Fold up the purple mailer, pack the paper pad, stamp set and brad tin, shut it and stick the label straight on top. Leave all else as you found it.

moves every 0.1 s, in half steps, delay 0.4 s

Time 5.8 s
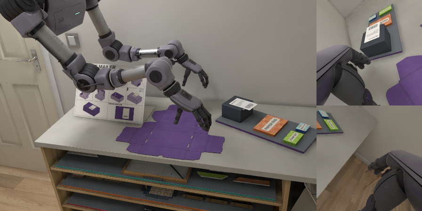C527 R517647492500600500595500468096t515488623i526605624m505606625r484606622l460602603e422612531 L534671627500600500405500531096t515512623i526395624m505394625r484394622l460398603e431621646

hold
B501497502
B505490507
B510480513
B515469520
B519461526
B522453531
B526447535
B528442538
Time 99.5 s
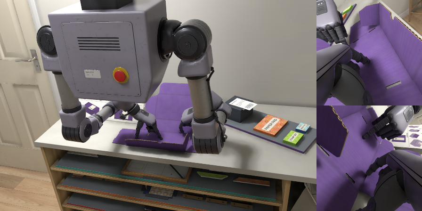C527 R523700563510595531405500530051t515502624i525592626m505544575r489540566l473537559e530649466 L471705562500600499401500514073t515513623i526392623m505456574r489460566l473463560e410650501

R555508482493506508500 Lt496490502
R534488467492508505500i500498500
R512462449491508504500i500499500 Li500497498
R492446444489510503500 Lt496489502i500497498
R480436455487512502500 Lt496490502
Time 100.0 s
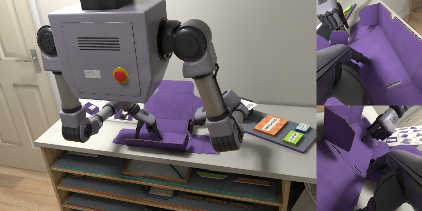C527 R537698556498597524406490532051t515502624i525592626m505544575r489540566l473537559e544646464 L471705562500600499401500514074t515513623i526393624m505456574r489460566l473463560e410650501

R472432469485512502500 Lt496491502i500497498
R471436478485512502500 Lt496493501i500498498
R480460488489508503500
hold
R501498498 Lt496494501i500498499
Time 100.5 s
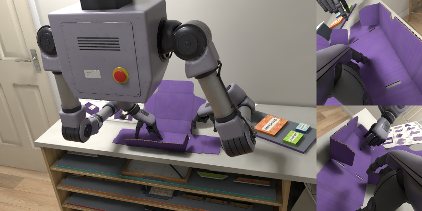C527 R535684545498599514410492543051t515502624i525592626m505544575r489540566l473537559e550642453 L471705562500600499401500514074t515513622i526392624m505456574r489460566l473463560e410650501

R501500498500500500500
R501500498 Li500499499
hold
hold
hold
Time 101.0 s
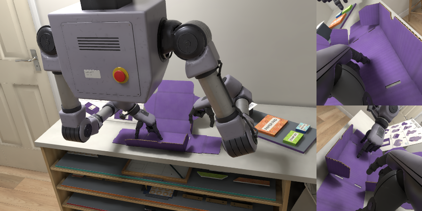C527 R532679543497599510412493546051t515502624i525592626m505544575r489540566l473537559e550642453 L471705562499600499401500514074t515513622i526392623m505456574r489460566l473463560e410650501

Li500499499
Li500499499
hold
hold
Li500499499
hold
hold
hold
hold
hold
Li500500499
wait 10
Lt495494500
hold
hold
Lt495493501
hold
Lt496492502
hold
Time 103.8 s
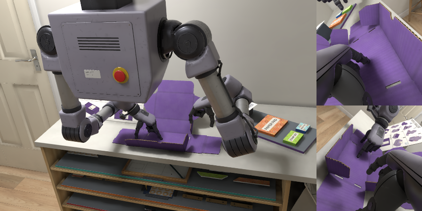C527 R532679543497599510412493546051t515502624i525592626m505544575r489540566l473537559e550642453 L471705562500600499401500514074t515514621i526393624m505456574r489460566l473463560e410650501

hold
Li500499499
Li500499499
Li500499499
hold
Lt495493501
hold
hold
hold
Li500499499
hold
Lt495493501
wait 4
R460502508497506501500 Lt499486503i500504501
R419504518494514499500 L496526495t500486503i499508502
R396504521494516499500 L490510497501500498500i499511502
R401504520494516499500 L489488498501496498500i499514502
R400508521494516499500 L489454498
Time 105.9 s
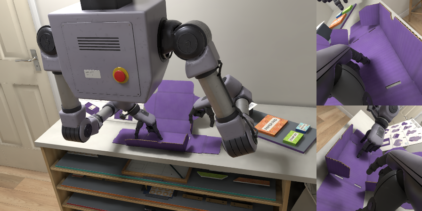C527 R530679544497600509412493548051t515502624i525591626m505544575r489540566l473537559e547644453 L471705562500600499401500514075t515515622i526394624m505456574r489460566l473463560e410650501

R404520523494514499500 L484424500501500498500t500493500i499508499
R432550515496510500500 L464422494506504494500t501483500i500508501m500500499r500500499l500500499
R463578508498506499500 L436436487511504490500t500501500i500498500m500501500r500501500
R481596500 L411454481514506485500t500498500i500503500m500501500r500501500
R493596500 L395464480518508483500t499506500i500497499m500500501r500500501
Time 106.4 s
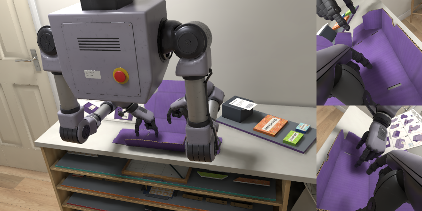C527 R503681549500600503420498560051t515502624i525591626m505544575r489540566l473537559e514650459 L469696562501600500401501513052t515500625i525409626m505456574r489460566l473463560e407650500

R498574499 L389468482518508483500t500503499m500499500r500499500l500500501
R500546496 L395472480517508484500
R500532496 L433482487511506490500
R502534492
R505536489500500500500t499504501
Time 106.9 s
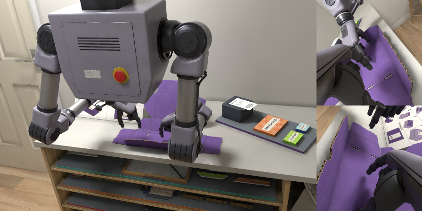C527 R497703550500600502422499562051t515502624i525591626m505544575r489540566l473537559e507649459 L447682558513598513403511520049t515497625i524410626m505457574r489460566l473463559e373641496

L499502497
hold
Rt499504501
Rt499505501
Ri500500501
